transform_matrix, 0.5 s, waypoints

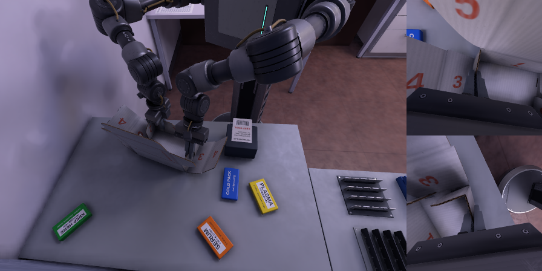R 520 -142 46, 2 -1 -100, -98 -19 -2, 3. L 581 46 66, 43 8 -90, 19 -98 0, 3. Base. Camera 829 312 701, -45 -35 -82, -56 83 -5
right matrix: 0.188 -0.982 0.024 0.520 -0.982 -0.188 -0.015 -0.142 0.019 -0.021 -1.000 0.046; gripper: 0.003
left matrix: 0.885 0.188 0.426 0.581 0.170 -0.982 0.080 0.046 0.433 0.002 -0.901 0.066; gripper: 0.003
base: 0.000 0.000 0.000

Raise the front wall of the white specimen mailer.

right matrix: 0.176 -0.984 0.016 0.522 -0.984 -0.177 -0.016 -0.143 0.019 -0.012 -1.000 0.038; gripper: 0.000
left matrix: 0.867 0.189 0.461 0.586 0.167 -0.982 0.088 0.046 0.469 0.001 -0.883 0.027
